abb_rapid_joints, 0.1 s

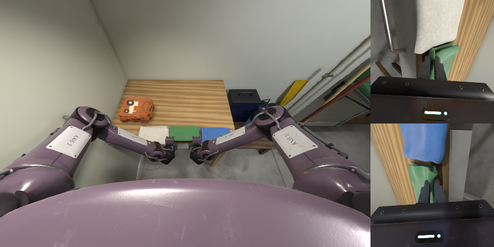R joints 64 15 -136 86 -5 -63 49, 467 -65 471, 73 -1 -69, -69 1 -73, 8. L joints 65 19 -138 88 4 -61 41, 468 91 470, 73 -1 -69, 69 0 73, 8. Torso joints 938. Base. Head 0 58. Camera 125 1 1234, 53 0 -85, 0 -100 0
T_ROB_R: MoveAbsJ [64.4,14.6,-136.2,85.6,-4.8,-63.3,49.0], vmax, fine, tool0;
T_ROB_R: g_MoveTo 8.0;
T_ROB_L: MoveAbsJ [64.6,19.2,-138.2,87.7,4.2,-61.4,40.7], vmax, fine, tool0;
T_ROB_L: g_MoveTo 7.7;
Set_torso [937.9];
Set_base [0.0,0.0,0.0];
Set_head [0.0,58.0];

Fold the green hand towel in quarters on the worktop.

T_ROB_R: MoveAbsJ [63.3,13.0,-138.4,84.5,-2.5,-64.6,49.4], vmax, fine, tool0;
T_ROB_R: g_MoveTo 4.5;
T_ROB_L: MoveAbsJ [62.2,18.7,-139.1,86.3,9.7,-62.6,36.9], vmax, fine, tool0;
T_ROB_L: g_MoveTo 5.4;
Set_base [0.0,0.1,0.0];
